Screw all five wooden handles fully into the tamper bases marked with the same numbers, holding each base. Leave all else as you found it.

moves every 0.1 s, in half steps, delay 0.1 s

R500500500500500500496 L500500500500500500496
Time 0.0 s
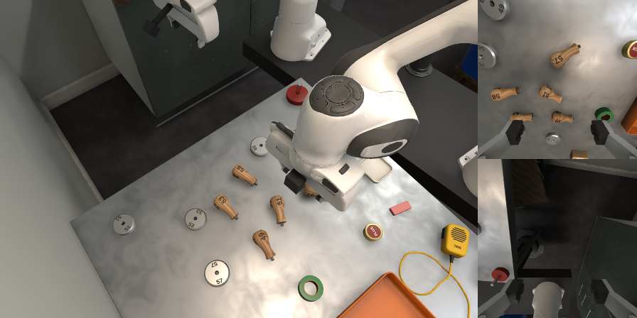C561 R472653417500600500430500571080e559552482 L537667322500600500570500429080e640559338

R517510482500494500500 L502494500508496503500
R541526453500484500500 L504484501521492509500
R559536433500476500500 L506476499531488512500
R566542426500474500500 L506476499535486511500
R569546424500474500500 L506476501533486510500
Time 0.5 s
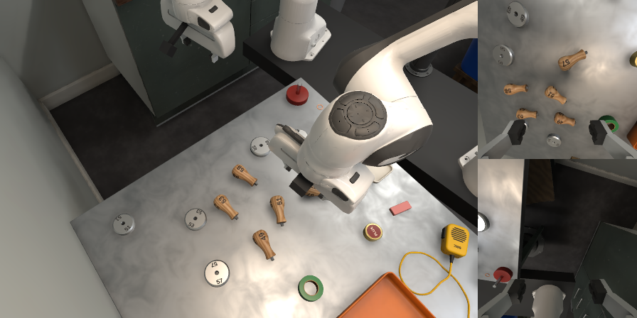C561 R483660404500600500420500559076e556551478 L538663322492598520575519437076e644557337

R569546422500474500500 L506476501533486510500
R567546424498474500500 L506476501533488510500
R567548424498472500500 L506476497533488512500
R567552424500472500500 L508478497533486512500
R567554424498474500500 L508474499533486510500
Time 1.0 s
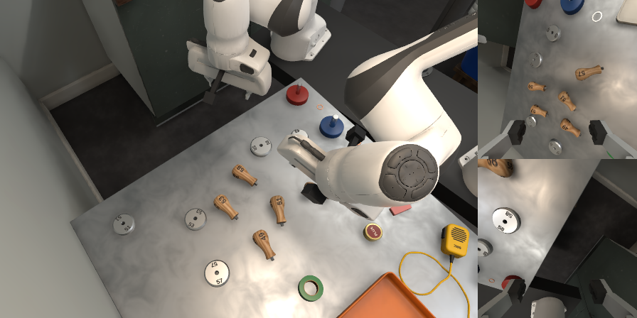C561 R501673383499600501407499537076e547551465 L540656322477585547578545457076e649555337

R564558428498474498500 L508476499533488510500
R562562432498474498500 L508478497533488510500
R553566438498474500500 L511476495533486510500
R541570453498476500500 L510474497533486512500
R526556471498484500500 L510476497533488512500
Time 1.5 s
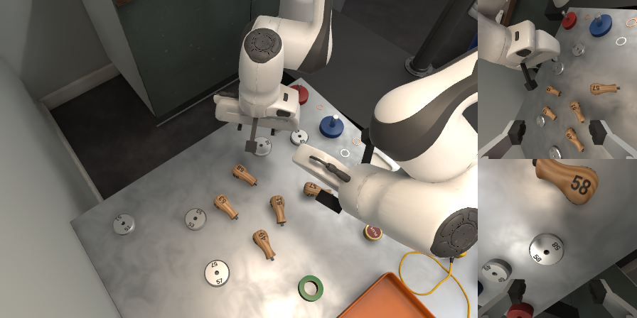C561 R515688367500600501401500516076e538555449 L542650322463567565577561481076e652554336

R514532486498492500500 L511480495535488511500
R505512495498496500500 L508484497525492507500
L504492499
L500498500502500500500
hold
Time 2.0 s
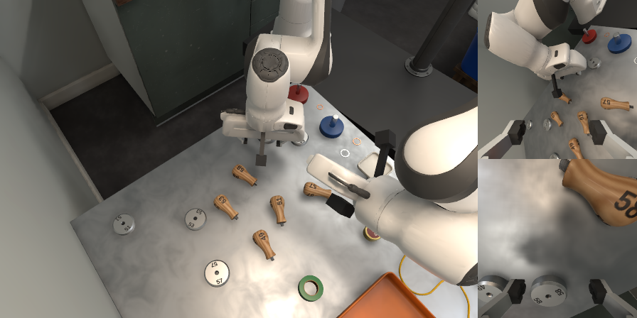C561 R518695364500600500400500509076e533559441 L544646321453549573573569500076e654554335

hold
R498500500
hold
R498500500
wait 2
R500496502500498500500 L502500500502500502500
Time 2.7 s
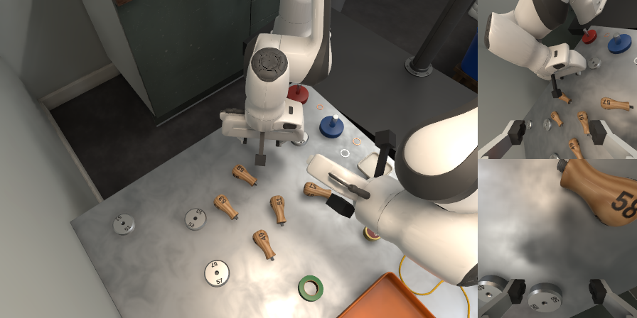C561 R518694364500600500400500510076e533559441 L544646321453549573573569500076e654554335

R504476513500492500500 L506492499511494510500
R511458526500482500500 L513484496520488515500
R520468545500474500500 L515478494524488519500
R525494556500468500500 L515480494525488522500
R519522551500468500500 L515482494526488520500
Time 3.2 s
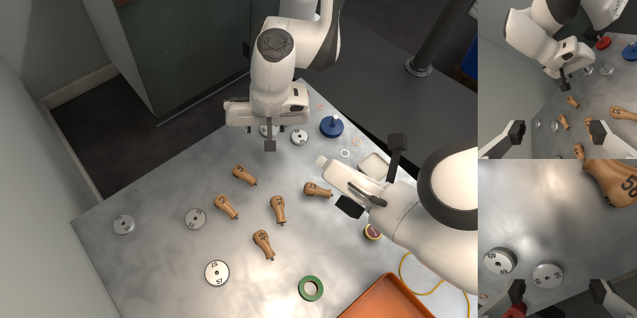C561 R522689373500600500400500490076e540554451 L547642320441529575561577519076e656553334

R513536536502472500500 L517482492526486520500
R507532521502482498500 L517486490525486522500
R505514509500490500500 L519488492524488519500
L513492496515494512500
R500502500 L502498498
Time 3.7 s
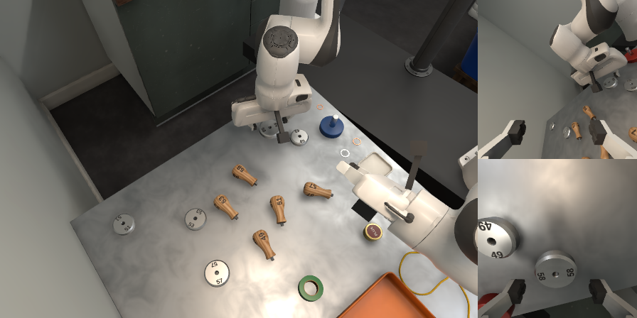C561 R524694378500600500403500474076e539555449 L552638318430503571545580541076e658553333

hold
hold
hold
hold
R502512500 L510496497511494508500
R502524500 L519492494520488517500
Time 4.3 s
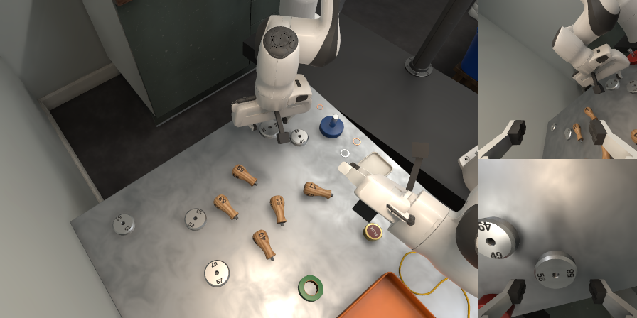C561 R524694378500600500403500475076e538556448 L552638318430501571544579542076e657554332

R502526498 L522494489523486521500
R500518498500500500460 L522492489525488522500
R500510498500500500460 L524494489526488520500
R500504500500500500460 L521496491524488519500
L513498494514492514500
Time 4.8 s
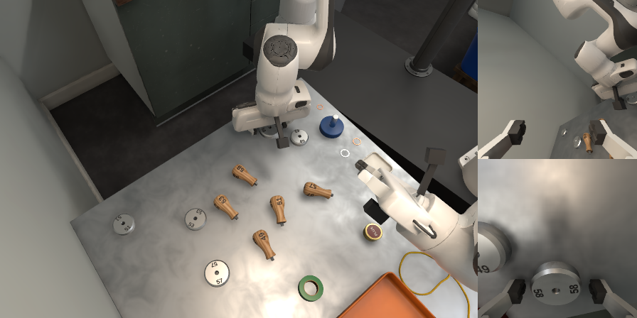C561 R524700378500600500403500475076e535558444 L558636316424473559523574564076e655555328

L504500497505498505500
R500500500500500500460
R500500500500500500490 L500500500
R500500500500500500490
R500500500500500500490
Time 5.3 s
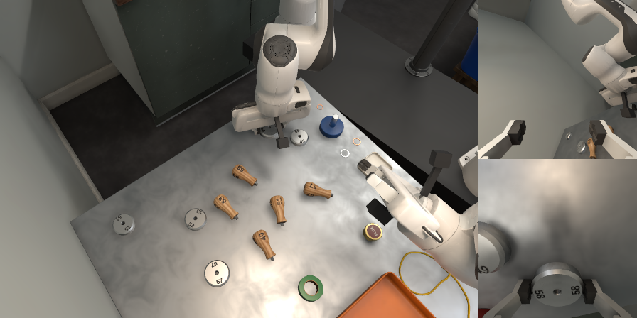C561 R524700378500600500403500475057e535558444 L559636315424467556519571567076e654555327

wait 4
R502500500
hold
hold
hold
R506468489497500494500 L511500495511494510500
R509434475492500487500 L517498492520490517500
R515414462487500480500 L515500494515492512500
R519412452485500474500
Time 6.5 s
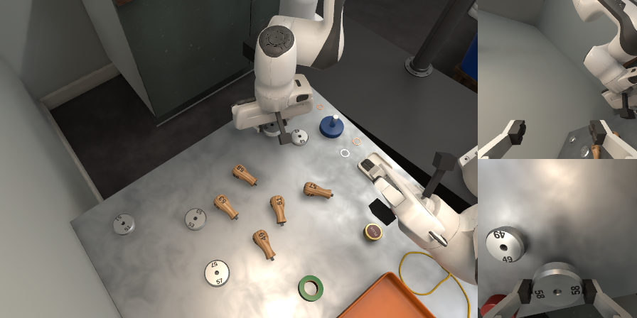C561 R526691375507600496403506474057e539555449 L561635314424457549510566574076e652557325

R522412444482502471500
R524412439480502471500 L500500500
R525414437482500471500
R525416435482500469500
R523418432480500469500
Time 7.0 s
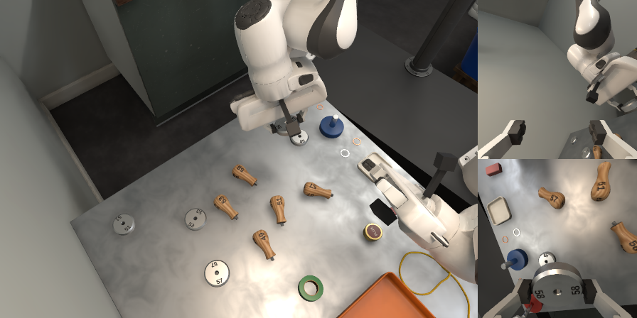C561 R532668359533592479408526472057e548552458 L561635314424456548509566575076e652557324

R525418433480500469500
R525418433480500469500
R527420431480500469500
R532422430480500469500
R534426428480500469500
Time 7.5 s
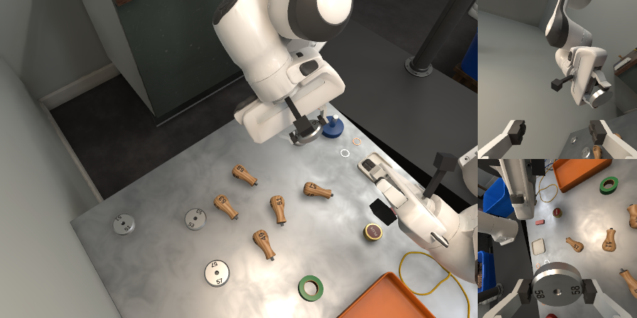C561 R540646340557574464418546465057e547552458 L561635314424456548509566575076e652557324

R540434427480500469500
R546444425480502469500
R556466429482502471500
R559486437483502474500
R540498461490502483500
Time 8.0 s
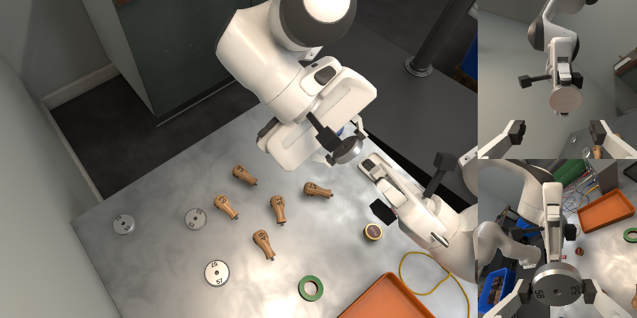C561 R555633319575547453434560455057e540556447 L561635314424456548509566575076e652557324

R514500486
hold
R500500500
R500500500
R513508492
R531518480
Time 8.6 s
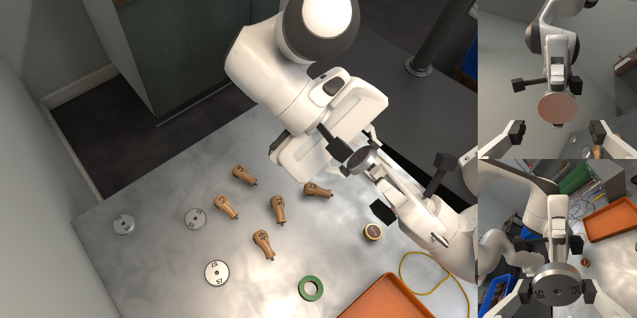C561 R557633317575544451435561455057e539557445 L561635314424456548509566575076e652557324

R535520478
R526512483498500500500
R513504492
R504502497
hold
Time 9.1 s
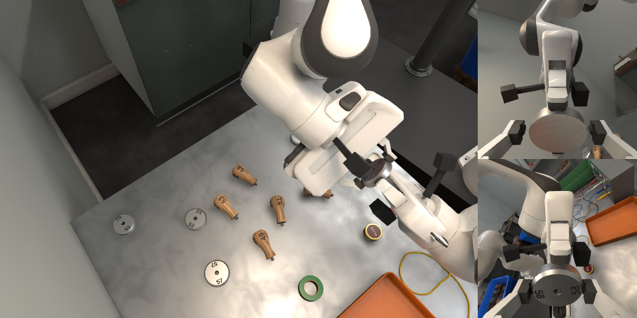C561 R564637313576544452436561454057e538559441 L561635314424456548510566575076e652557324

L500500500500500500460
L500500500500500500460
L500500500500500500460
hold
L500500500500500500460
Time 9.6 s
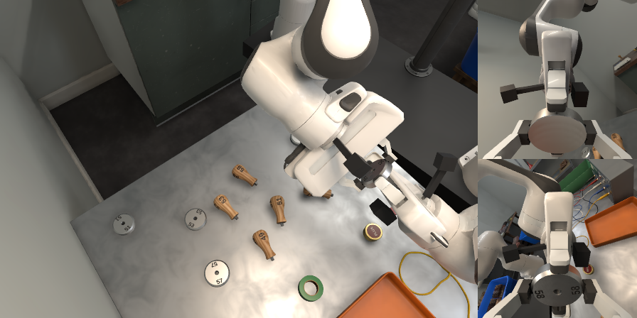C561 R563637313576544452435561454057e538559440 L561635314424456548509566575057e652557324

L500500500500500500490
R500500500500500500513 L500500500500500500490
L500500500500500500490
hold
hold
R496500503
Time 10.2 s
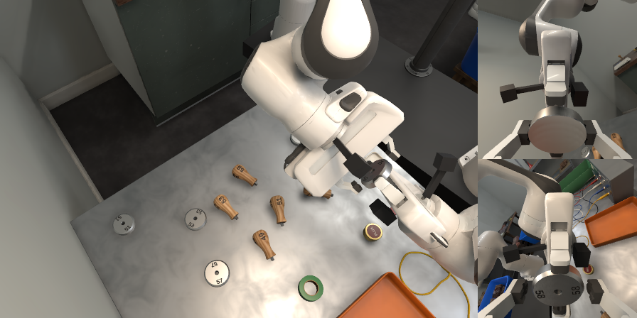C561 R563637313576544452435561454070e538559440 L561636314424456548510566575057e652557324

R474494517502498502500 L500498500
R445488533501496508500
R426498543502490518500
R423514544504484527500 L500498500504502499500
R424532542506482531500 L498498500531518480500
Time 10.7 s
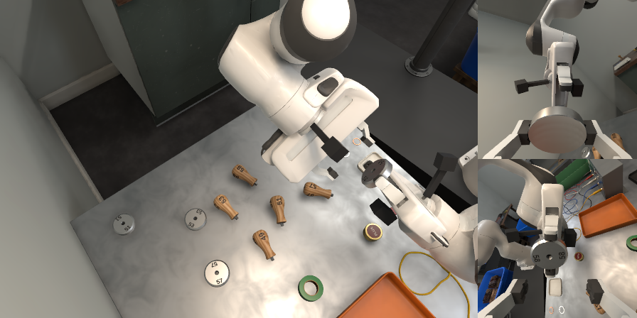C561 R551636320573552456432555451070e539556445 L561636314424456548510566575057e652557324

R426542541504482531500 L500498500562536462500
R428552537504482531500 L500500500575542453500
R431560535506482533490 L500500500577544452500
R435564534506482533500 L500498500577544452500
R437566532506482533500 L500498500577544452500
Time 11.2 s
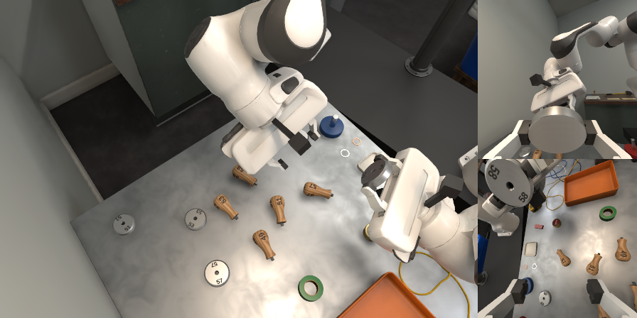C561 R530651332559575471428534440070e535557446 L561635314424456548557491581057e652557324

R439570530506482533500 L500500500577544452500
R442570529504482533500 L500500500577544452500
R442572527504482533500 L500498500577544452500
R442574529506484533500 L498498500577544452500
R448578527506484533500 L500498500577544452500
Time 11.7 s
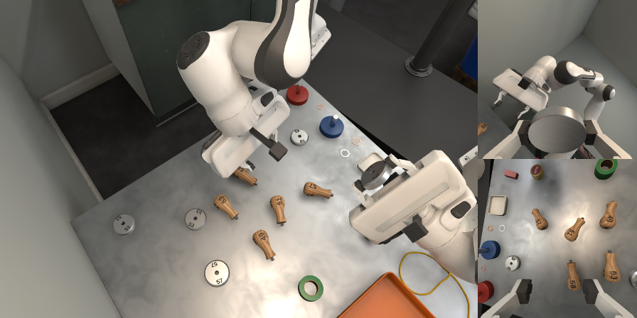C561 R513670340538591483431515429060e531560441 L561635314424456548557420517057e652557324

R452578524504482533500 L500500500575542453500
R461578519504482531500 L500500502548526470500
R470572514502486529500 L500500502515510490500
R485552508501490520500 L500498500
R494526503501496510500
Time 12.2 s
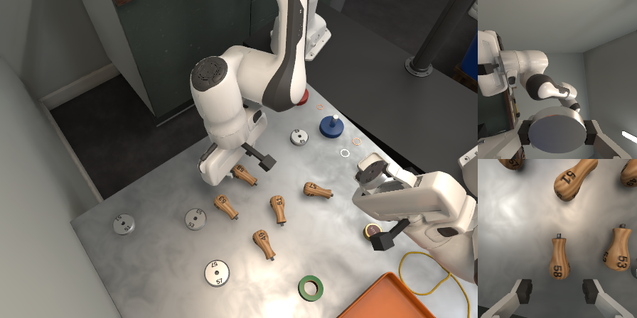C561 R504688344517598489440502420060e527564435 L561636314424456549536410475057e652557324

R498508500
R500502500502500502500
hold
hold
R502526498
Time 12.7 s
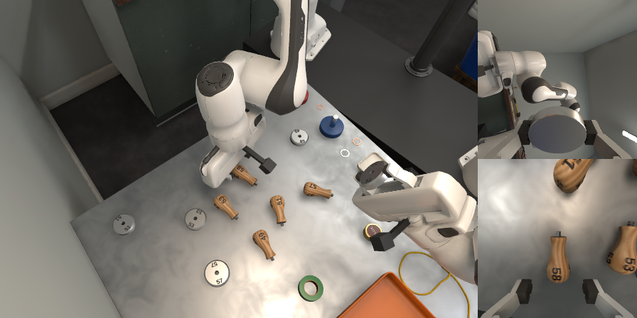C561 R503689344514599490440500420060e527565434 L561635314424456549536410475057e652557324

R503548496
R502548498
R502530498498500500460
R502516498498500500460
R500508500500502500460
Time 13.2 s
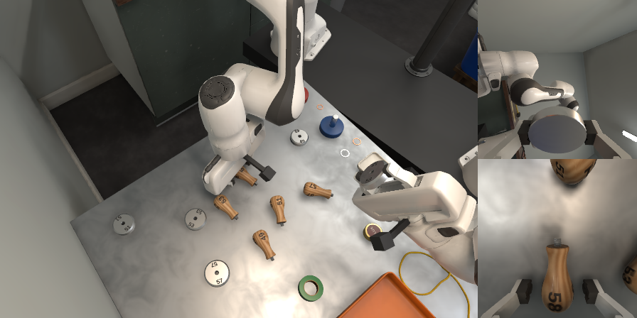C561 R504699344514598490440500420060e524570428 L561636314424456549536410475057e652557324

hold
R502500500500500500460
hold
hold
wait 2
R506466497499498506500
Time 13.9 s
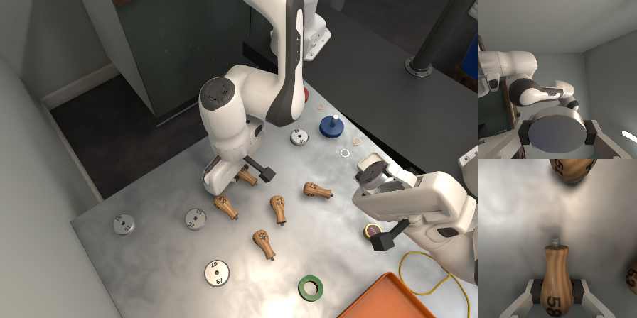C561 R504699344514598490440500420033e524570428 L561635314424456549536410475057e652557324

R513430494497496510500
R524408489494494515500
R528408488494492517500
R534406484493492519500
R537404483493492519500
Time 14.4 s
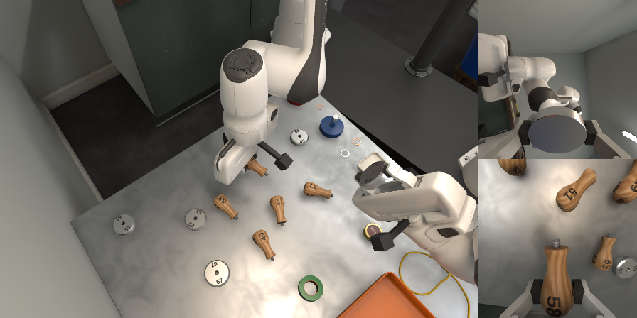C561 R510676341501599484445487417033e535559440 L561635314424456549536410475057e652557324

R539408481493492519500
R541408481491492521500
R543410480491492521500
R543410480493492519500
R545412478493492519500
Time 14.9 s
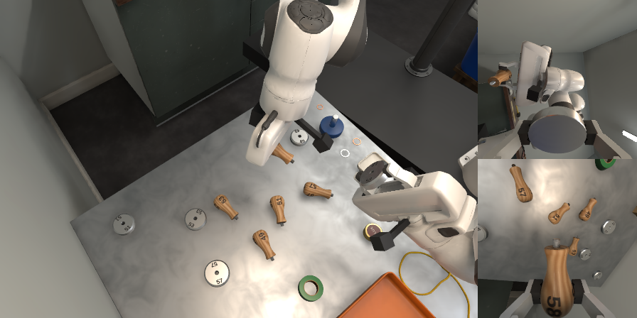C561 R522651335483596477456472415033e545554453 L561636314424456549536410475057e652557324

R547412478491492519500
R554416475491492519500
R556424471493494519500
R559444467493494519500
R557466467494494515500
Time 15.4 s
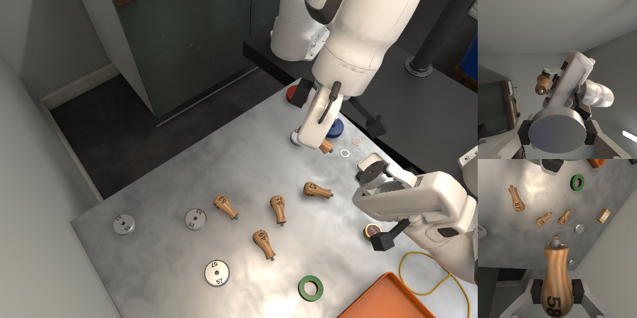C561 R537630328468589468468458415033e549552458 L561635314424456549536410475057e652557324

R539486477495496509500
R518496488497498504500
R504498499
R502500500500498500500
hold
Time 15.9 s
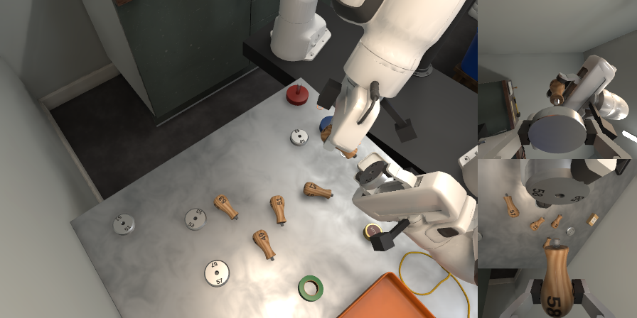C561 R542628325465587466472455415033e550553456 L561635314424456549536410475057e652557324

hold
R516508488
R531516478
R533520476
R524514483
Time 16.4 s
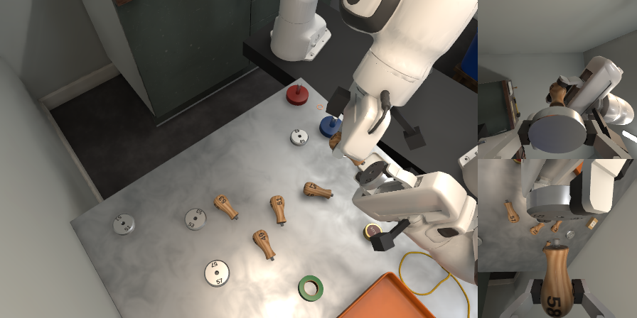C561 R547630322465587466472456415033e550553453 L561636314424456549536410475057e652557324

R516508488
R511506493
R506504497
R506502497 L500498500496496503500
L500498500465480522500
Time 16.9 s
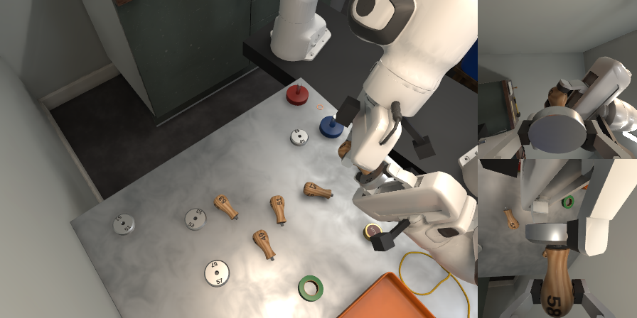C561 R550632319465587466472455415033e549555449 L561636314424456548537410477057e652557323

R504502499 L498498502434462544500
L496498503420454552500
R502502498500500500500 L498498502418454552500
L497496504418454552500
L497496504418454552500
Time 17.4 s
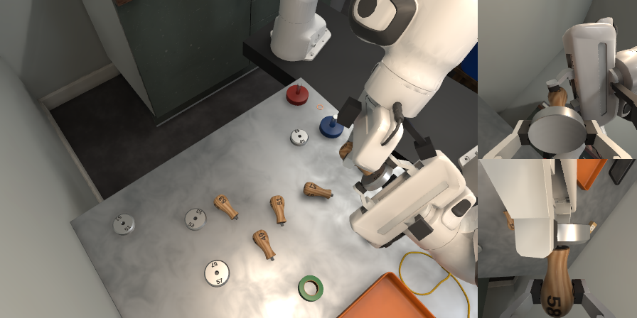C561 R550632319464587465472455415033e549555449 L562636314424456548565449556057e652557323

L497496504418454552500
L497496504416454551500
L497496504418454552500
L497496506418454552500
L497498506418454552500
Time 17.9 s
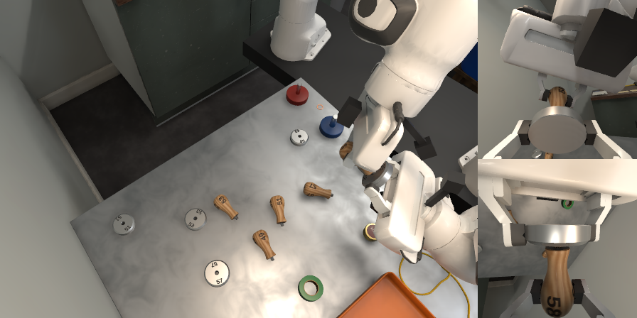C561 R550632319465587466472455415033e549555449 L561636314424456548532538587057e652557324

L497498506418454552500
L497498504419454550500
L497496506419454550500
L497498506418454552500
L497498506418454552500
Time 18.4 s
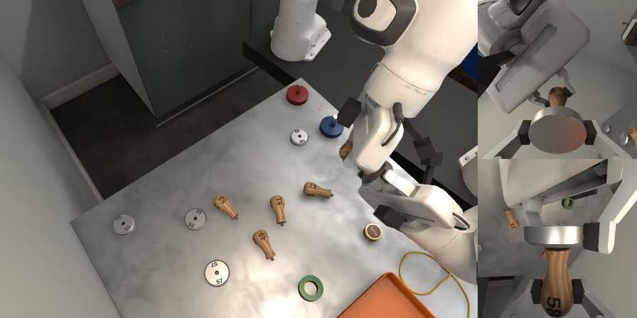C561 R550632319464587466473455415033e549555449 L561636314424456548468590531057e652557324

L497498506418454552500
L499498506418454552500
L497498504418454552500
L497498504418454552500
R502498498 L497498506418454552500
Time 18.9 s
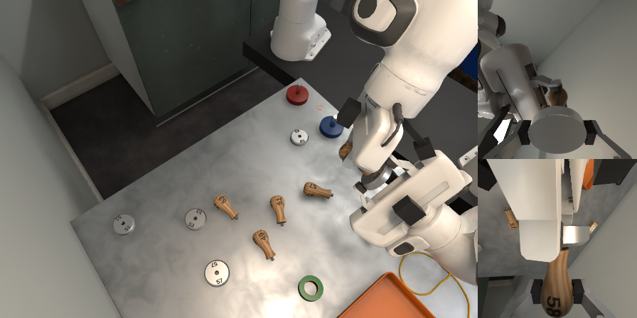C561 R550633319464587466473455415033e549555448 L561636314424456549435552445057e652557324

L497500506420452552500
R500498500 L497500504420452552500
R498496502 L497498504418454552500
R496494503 L498498502419454550500
R496494503 L500500502425456547500
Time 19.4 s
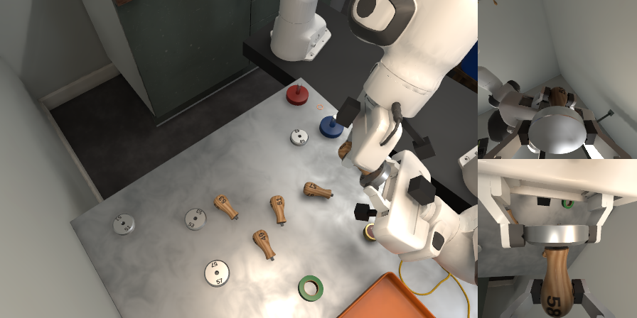C561 R550632319464587466472455415033e549555449 L561635314424456549461471413057e651557324

R494496503 L500502500456474528500
R496496501 L502502498487492508500
hold
hold
R500500500
R503502496500500500513
